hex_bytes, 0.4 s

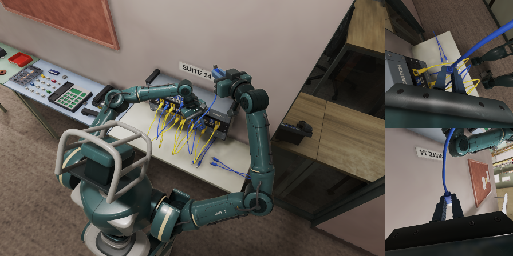R 108 508 605, -40 28 87, -91 0 -42, 14. L 76 849 623, 38 87 -32, -85 19 -49, 14. Base. Camera 1929, 3 81 59, 100 -4 0

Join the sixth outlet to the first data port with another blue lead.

C7F8499459DAB078EAFFF6C79227887FF578A83FFF800800800
